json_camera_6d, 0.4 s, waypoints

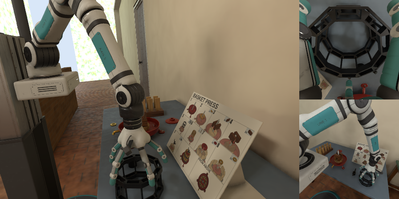R -44 229 626, 6 96 26, -50 -19 84, 158, tips 0 -101 140, 96 -31 140, 59 81 140, -59 81 140, -96 -31 140. Base. Camera 470, -7 -96 -26
{"arm": {"position": [-0.044, 0.229, 0.626], "rotation": [-0.862, 0.182, -0.474, -0.504, -0.192, 0.842], "gripper": 0.158, "thumb": [0.000, -0.101, 0.140], "index": [0.096, -0.031, 0.140], "middle": [0.059, 0.081, 0.140], "ring": [-0.059, 0.081, 0.140], "little": [-0.096, -0.031, 0.140]}, "base": [0.000, 0.000, 0.000]}

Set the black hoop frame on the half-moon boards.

{"arm": {"position": [-0.044, 0.234, 0.628], "rotation": [-0.861, 0.183, -0.474, -0.504, -0.189, 0.843], "gripper": 0.158, "thumb": [0.000, -0.101, 0.140], "index": [0.096, -0.032, 0.140], "middle": [0.059, 0.081, 0.140], "ring": [-0.059, 0.081, 0.141], "little": [-0.096, -0.031, 0.140]}, "base": [0.000, 0.000, 0.000]}
